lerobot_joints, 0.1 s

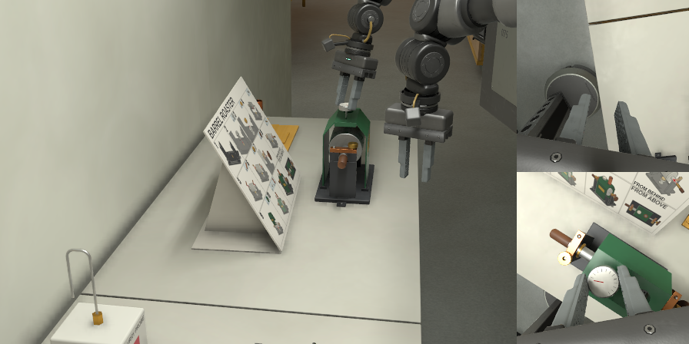R joints 121 37 -109 132 -68 5 -25, 459 -206 233, 23 12 -97, 48 -88 0, 36. L joints 133 41 -125 126 -68 23 -138, 434 294 248, 0 0 -100, 80 -61 0, 31. Torso joints 838. Base. Camera 817 1482 754, -7 -92 -38, -100 9 -3
{"right_j1.pos": 121.3, "right_j2.pos": 37.4, "right_j3.pos": -108.6, "right_j4.pos": 131.5, "right_j5.pos": -67.9, "right_j6.pos": 5.4, "right_j7.pos": -24.6, "right_grip.pos": 33, "left_j1.pos": 133.5, "left_j2.pos": 40.7, "left_j3.pos": -125.0, "left_j4.pos": 125.7, "left_j5.pos": -68.1, "left_j6.pos": 23.2, "left_j7.pos": -137.9, "left_grip.pos": 28, "t1.pos": 837.8, "forward.pos": 0.0, "left.pos": 0.0, "turn_left.pos": 0.0}

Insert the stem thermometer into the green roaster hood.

{"right_j1.pos": 120.9, "right_j2.pos": 37.3, "right_j3.pos": -108.8, "right_j4.pos": 131.6, "right_j5.pos": -67.8, "right_j6.pos": 4.9, "right_j7.pos": -24.6, "right_grip.pos": 28, "left_j1.pos": 133.5, "left_j2.pos": 40.7, "left_j3.pos": -125.0, "left_j4.pos": 125.7, "left_j5.pos": -68.1, "left_j6.pos": 23.2, "left_j7.pos": -137.9, "left_grip.pos": 28, "t1.pos": 837.9, "forward.pos": -0.1, "left.pos": 0.0, "turn_left.pos": 0.0}
